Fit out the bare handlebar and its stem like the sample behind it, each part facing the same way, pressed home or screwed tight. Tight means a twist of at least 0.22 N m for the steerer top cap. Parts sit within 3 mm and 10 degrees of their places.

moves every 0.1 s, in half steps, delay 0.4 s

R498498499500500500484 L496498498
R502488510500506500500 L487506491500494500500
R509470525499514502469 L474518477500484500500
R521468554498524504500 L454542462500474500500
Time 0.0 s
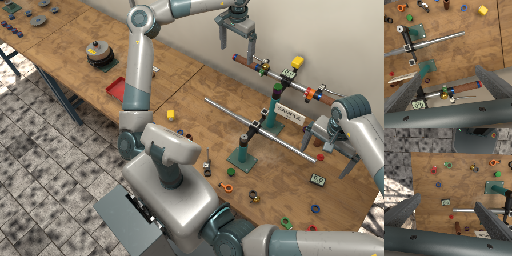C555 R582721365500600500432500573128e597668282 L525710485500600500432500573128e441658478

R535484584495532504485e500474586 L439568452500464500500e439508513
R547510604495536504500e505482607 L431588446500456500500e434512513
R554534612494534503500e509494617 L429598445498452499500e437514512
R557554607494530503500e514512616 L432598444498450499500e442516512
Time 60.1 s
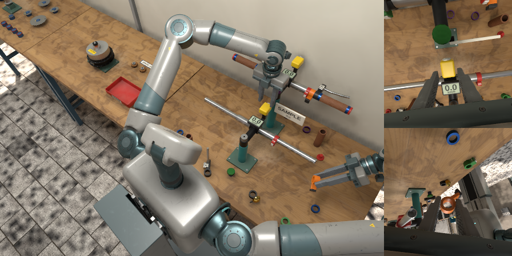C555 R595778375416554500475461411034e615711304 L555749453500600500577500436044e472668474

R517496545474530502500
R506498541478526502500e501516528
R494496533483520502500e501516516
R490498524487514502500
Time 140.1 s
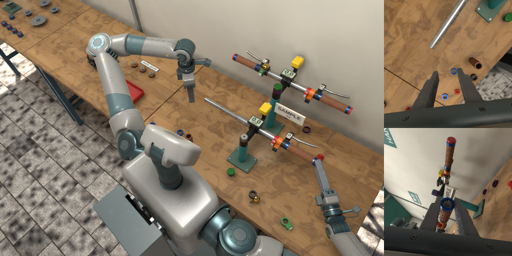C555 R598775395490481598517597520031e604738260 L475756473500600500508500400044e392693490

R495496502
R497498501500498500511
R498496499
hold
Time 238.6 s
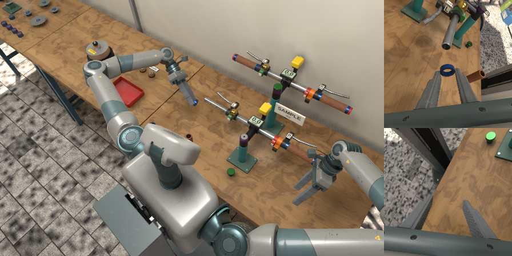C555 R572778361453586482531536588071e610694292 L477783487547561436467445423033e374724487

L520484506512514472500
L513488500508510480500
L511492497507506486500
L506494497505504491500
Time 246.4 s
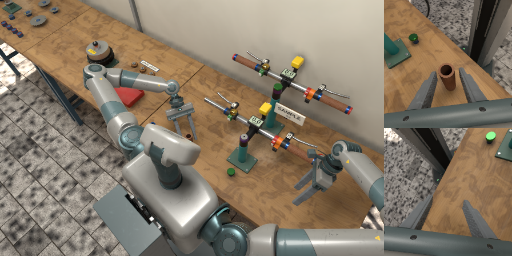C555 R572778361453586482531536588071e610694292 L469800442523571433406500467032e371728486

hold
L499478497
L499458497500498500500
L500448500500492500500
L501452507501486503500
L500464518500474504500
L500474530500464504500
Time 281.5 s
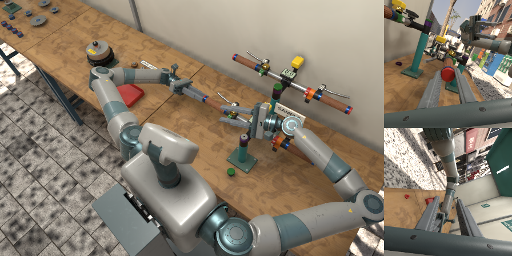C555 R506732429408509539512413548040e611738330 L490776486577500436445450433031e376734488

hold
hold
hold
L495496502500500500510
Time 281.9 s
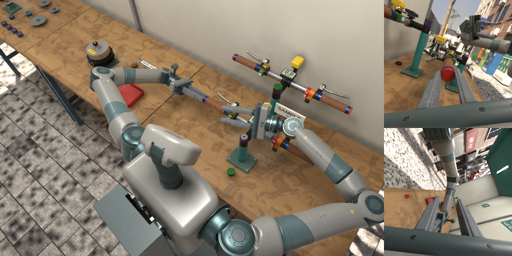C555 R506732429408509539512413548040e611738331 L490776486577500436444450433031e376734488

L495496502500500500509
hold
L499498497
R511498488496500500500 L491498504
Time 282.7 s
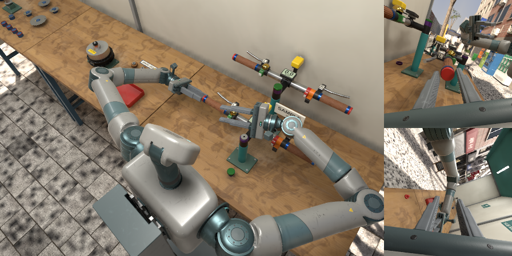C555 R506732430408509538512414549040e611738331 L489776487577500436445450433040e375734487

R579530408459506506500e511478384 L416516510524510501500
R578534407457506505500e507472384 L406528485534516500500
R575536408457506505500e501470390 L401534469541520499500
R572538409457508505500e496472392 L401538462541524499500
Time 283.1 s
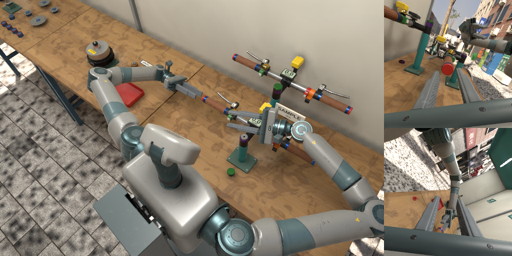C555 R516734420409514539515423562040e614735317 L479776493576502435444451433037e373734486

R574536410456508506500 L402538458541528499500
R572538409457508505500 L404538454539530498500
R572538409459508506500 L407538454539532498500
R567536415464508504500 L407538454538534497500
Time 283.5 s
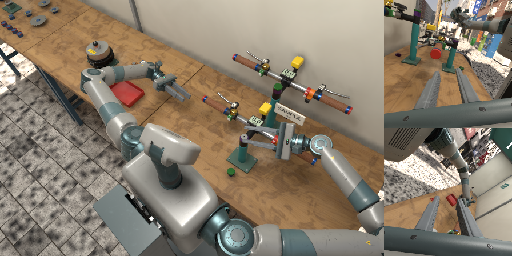C555 R529740405410521538520441578040e615730297 L463782490570516430437466430037e365730482

R559530427470508502500e482488427 L407538454534536495500
R545524440477506501500e485486447 L406540451531538496500
R534516457483504502500 L406542451527538496500
R522512471488502501500 L412542452524536497500
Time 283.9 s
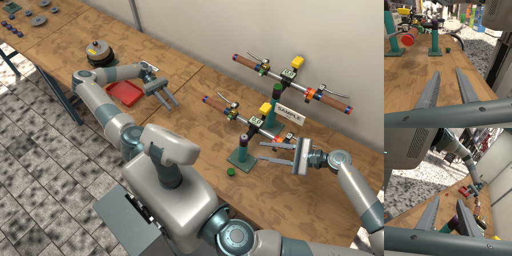C555 R542747390411527538526463589040e612728280 L447788482557532424425483436037e358727477

L425540454520534497500
L442536460515528497500
R499500497500500500500 L459530470511522497500
L477520479505514498500
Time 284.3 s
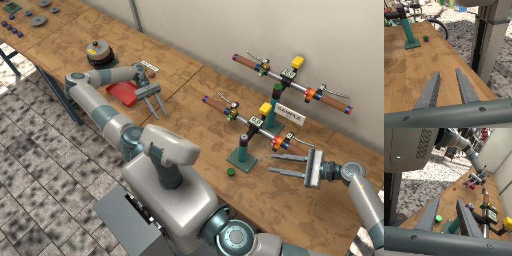C555 R549750382412530537530474592040e610726272 L431796474541544420412495452037e353725472

R499498497 L489510487503508499500
hold
hold
hold
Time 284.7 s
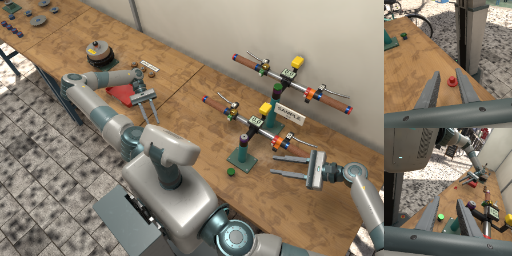C555 R549751381412531537530475592040e609726271 L423801469531550419406500465037e352725471

L505520487
L508540477
L509550471
L508546472
L505536478
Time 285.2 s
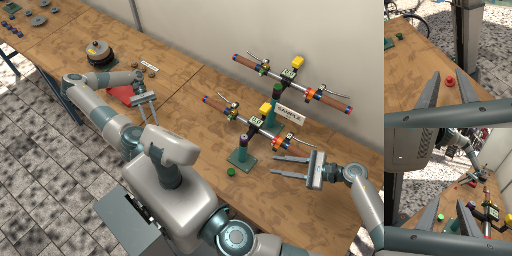C555 R549751381412531537530475592040e609726271 L423803468529550418406500466037e352725471

L504524484
L503514490
hold
hold
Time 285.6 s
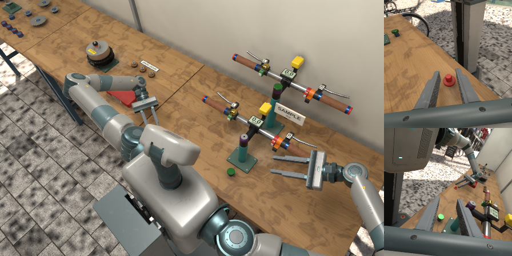C555 R549751381412531537530475592040e609726271 L424811463529550418406500466037e354726473

L499498497502500501463
hold
hold
hold
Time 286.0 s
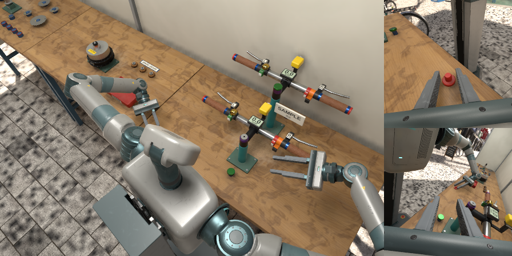C555 R549751381412531537530475592040e609726271 L425813463529550418406500466037e355727473

hold
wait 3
L498500499
hold
hold
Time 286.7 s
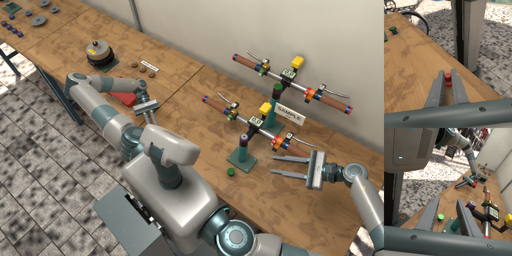C555 R549751381412531537530475592040e609726271 L425813462529550419406500466015e354727473

hold
R490488515505500503506 L499478497
R477476535512500506510 L502456496501500498500
R457468561519502512500 L515428492499504493500
R440468579524502515500 L532410485497508485500
R429468592527504517500e519534584 L555402477494512477500
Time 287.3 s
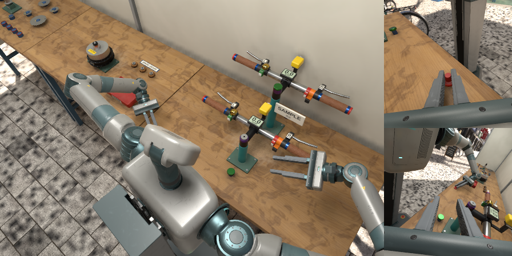C555 R549751381412531537530474592041e610726271 L425813463529550419406500466015e354726473

R423470595530504516500 L575398469492514471500
R420472596532506517500 L587400462491514466500e522510518
R417474594531506518500 L594402459491514461500e528514524
R421476592529506518500 L595404457492514460500
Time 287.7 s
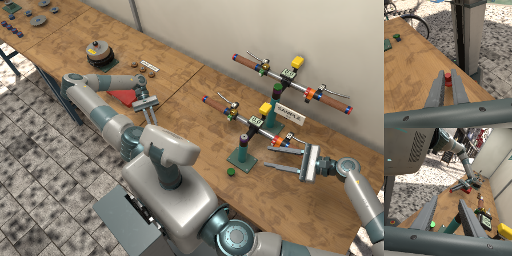C555 R542746392411521540532467589050e612731283 L428801461529549418405505469015e352724471

R424476585527506517500 L596404458491514457500
R432480573522506514500 L597406456491512457500
R443484558519506512500e484554578 L599406457491512457500
R455486542514504507500e487540559 L598406454491510457500
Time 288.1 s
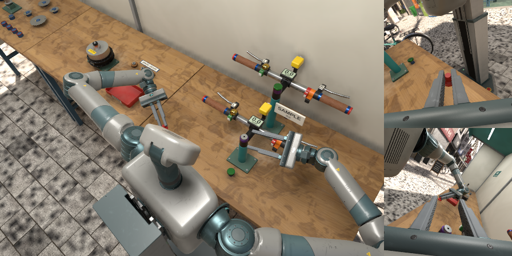C555 R528741409410504544538455581050e614741300 L443785456531539413405522477015e355726474

R467490528511502506500e489530542 L598408454492508455500e561504543
R482494513 L599410453492506455500
R491496504 L599410453492506455500
L599412453494506456500
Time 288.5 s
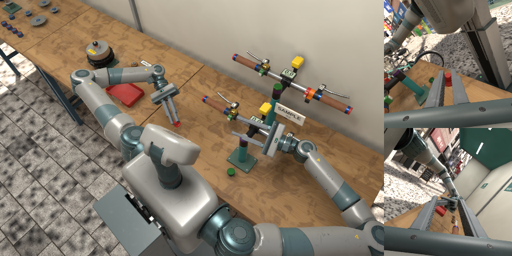C555 R517738421412491546544449574050e611751314 L460769449532527409412545483015e363727480

L598414450493504458500
L597416449492502460500
L591422451493500462500
L579434453493500469500e575502530
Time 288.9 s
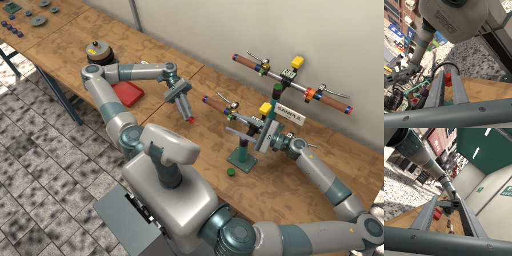C555 R513737424412488546545447572050e611753317 L477754442533515407426565484015e375728488

L566446456495498475500e567502524
L548462460496498482500
L533474467498498486500
L516486479
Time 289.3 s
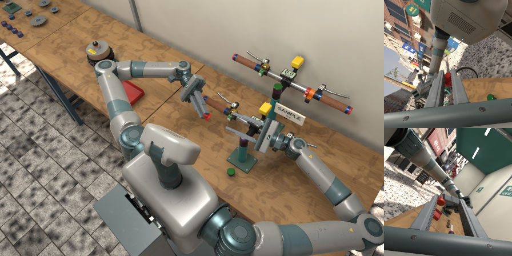C555 R513737424412488547545447572050e611753317 L493740434533503406443580483015e388729494

hold
L501498494
hold
hold
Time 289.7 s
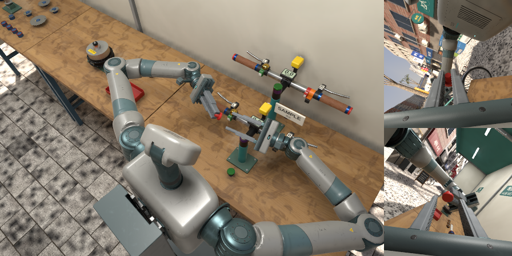C555 R513737424412488547545447572050e611753317 L502734428533498406452586481015e394730496

hold
R487498504 L499498497
R473498513
R464498517502500501500
R464496517
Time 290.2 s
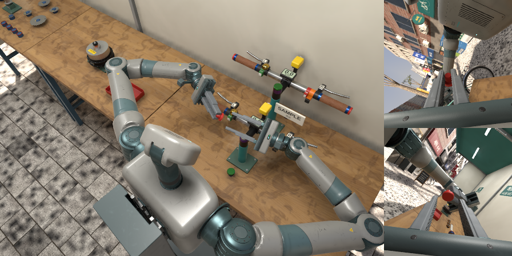C555 R513737424412488547545447572050e611753317 L502733427533498406453586481015e395730496

R471496512
R480496508
R487498502
hold
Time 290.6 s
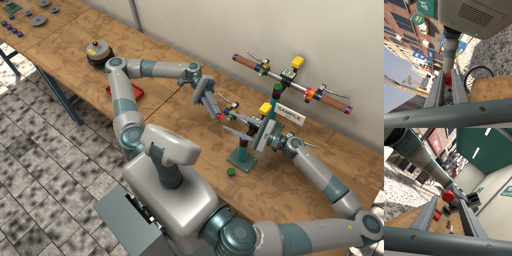C555 R509737427412488546545447572050e610754322 L502733427533498406453586481015e395730496

hold
R499498497500500500460
R499498497500498500460
R499498497500498500461
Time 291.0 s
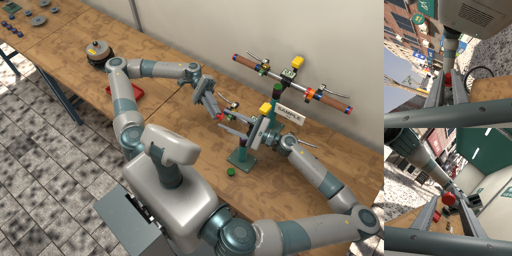C555 R506737429412488546545447571050e609755325 L502733427533498406453586481015e395730496

hold
R500498496500500500500
hold
hold
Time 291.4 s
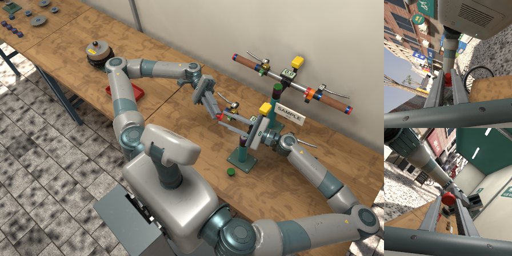C555 R506737429412488546545447571031e609754326 L502733427534498406453586481015e394730496

hold
hold
L499498497500500500525
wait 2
R499498497
L495500509
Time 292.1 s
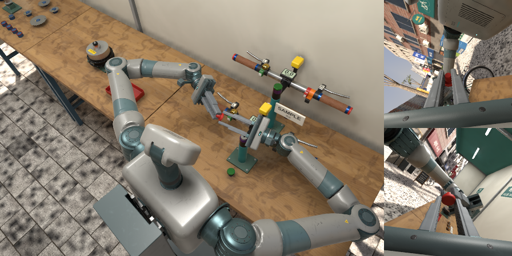C555 R506737429412488546545447571031e609754325 L502733427534498406453586481017e395730496

L489500530
L481500549
L477500560
R513504493 L479500557
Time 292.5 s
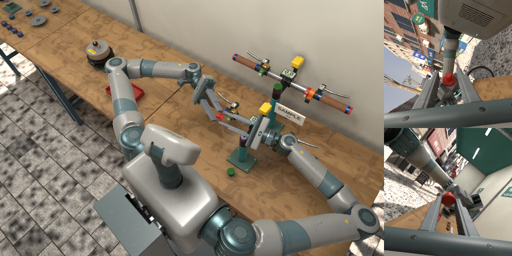C555 R506737429412488546545447572031e609754325 L502733428534498406453586481040e394730496

R536510483496500500500 L483500545
R567512467490502502500e512488434 L490500528
R592506449483504502500e518468405 L495498513
R607500434478504504500e519454386
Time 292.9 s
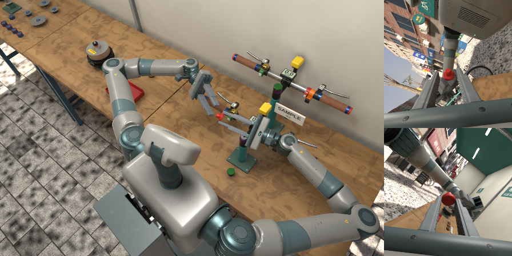C555 R506737429412488546545447572031e609754325 L498734437534497406453586481040e391730495

R613498426475506505500e515448377
R615500422473506504500e508446378
R616502425473506504500e501446386
R616508425472506501500
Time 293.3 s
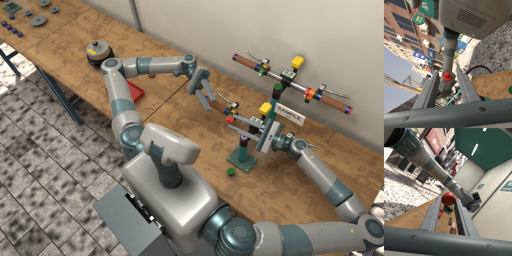C555 R520739422413491549547454575031e612750311 L497734441534498406453586481040e390730495

R618514429472508501500
R618524429471508499500
R619530431471508499500
R619538436472508497500e485466434
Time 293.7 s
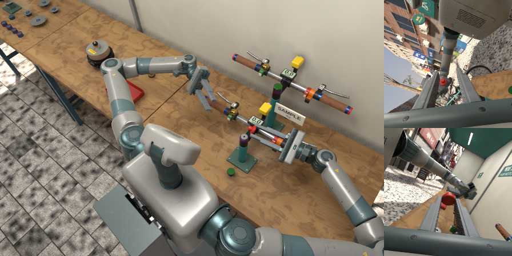C555 R540739409415497553551467580031e613741290 L497734441534498406453586481040e390730495

R619544440472510497500
R617552444473510495500
R615556448474510493500
R616564450475510492500
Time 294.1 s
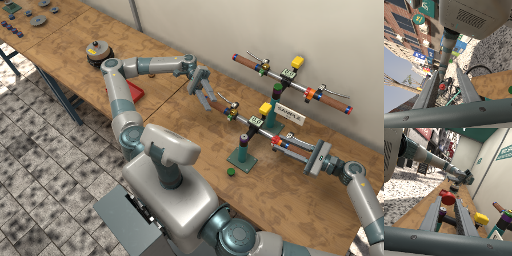C555 R561744398418507557555481581031e610735275 L497734441534498406453586481040e390730495

R614570456475510492500e498494495
R611576461478510491500e501496503
R604582469479508489500e508500520
R593582478481508488500
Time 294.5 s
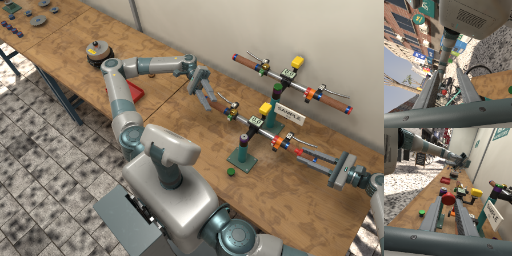C555 R581754389422519560560491580031e608732268 L497734441534498406453586481040e390730495

R574578492483506489500
R546564504487506491500
R517546516
R498524517496504495500
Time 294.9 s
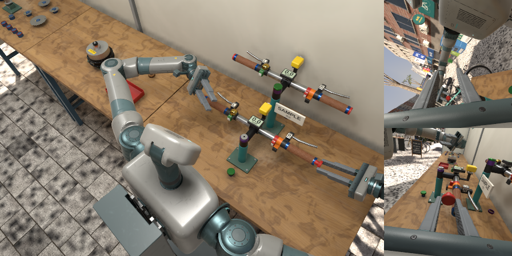C555 R600768383427530561563498577031e608732269 L497734441534498406453586481040e390730495

hold
R494502503
hold
hold
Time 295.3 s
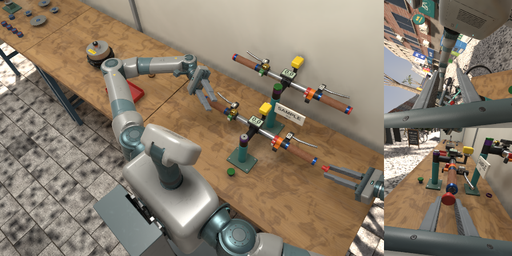C555 R606777385430537561565500576031e610734273 L497734441534498406453586481040e390730495

hold
hold
R497498501
hold
R497498501
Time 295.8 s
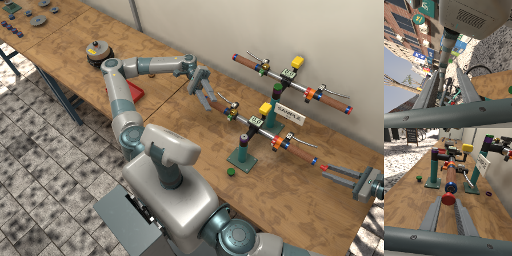C555 R605777386430537561566500575031e610734273 L497734441534498406453586481040e390730495

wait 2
R490498511500498500500
R484498521
R483498525498498499500
R483498520
R483498516
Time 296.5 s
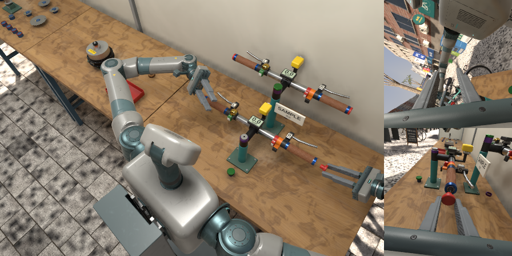C555 R605777386430537561566500575031e610734273 L497734441534498406453586481040e390730495

R485498512
R485498510
R486498509
hold
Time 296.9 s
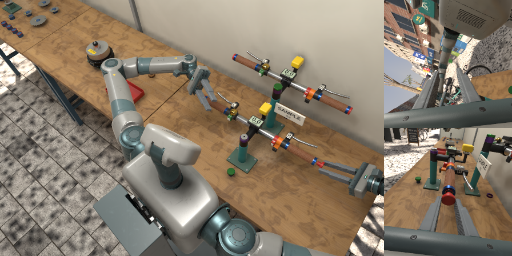C555 R602777390430538560565500576031e610734276 L497734441533498406453586481040e390730495

hold
R497498501
hold
hold
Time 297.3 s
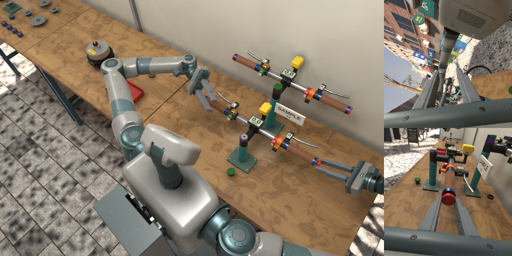C555 R600777392430538560565500576031e611734276 L497734441533498406453586481040e390730495

R493498505
R485498512
R478498516e503496511
R477498517
R470498523
R466498525 L495500502
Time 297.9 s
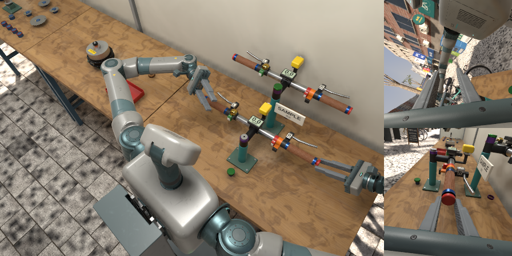C555 R599777393430538560565500576031e611735277 L497734441533498406453586481040e390730495

R466498525
hold
R467498524
hold
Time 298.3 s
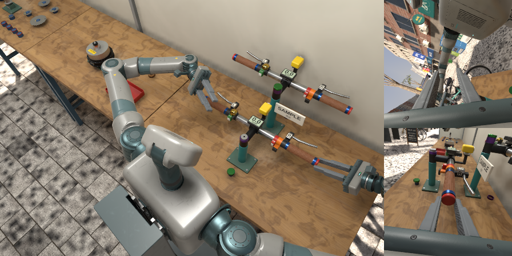C555 R599778393430538561566500575031e611734277 L498734440533498406452586481040e391730495

hold
hold
R482498513
R494498503
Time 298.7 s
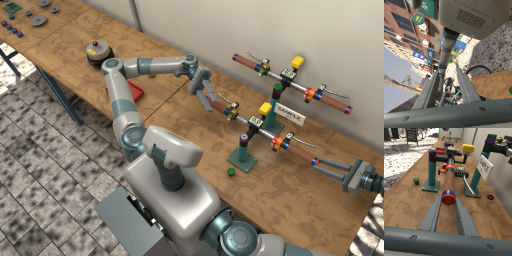C555 R599778393431539561566500575031e611733277 L498734440533498406453586481040e390730494

R501498498
R505498494
R505498494
hold
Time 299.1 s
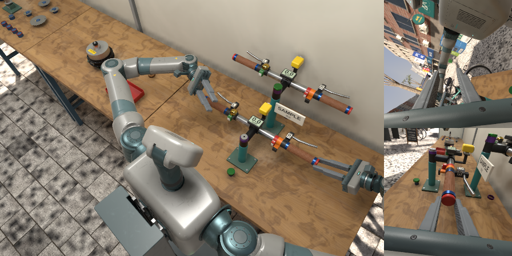C555 R598778393430539560566500576031e611734277 L498734441534498406453586481040e390730494

hold
hold
R505498494502498501510
R505498494502498501509
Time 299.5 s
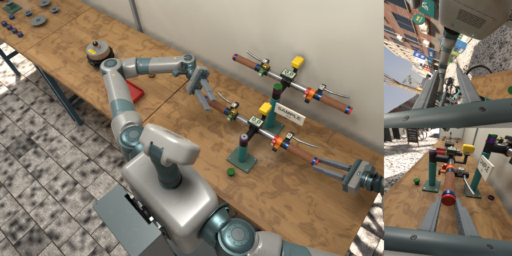C555 R598778393430538560565500576031e611734277 L497734441534498406453586481040e390730495

R503498495
hold
R506492492
R520484479
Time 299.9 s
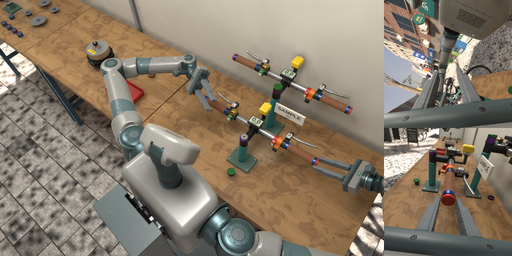C555 R599777393430538560565500576041e611734277 L497734441534498406453586481040e390730495

R538476466
R547472457e499484493
R554488461499506497500
R558520472497516496500
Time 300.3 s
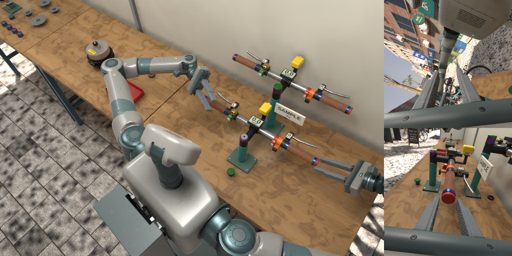C555 R600777392429537560565500576040e611734276 L497734441533498406453586481040e390730495

R556550484496522498500
R551562493496524498500
R541556499498522499500
R531544501498518499500
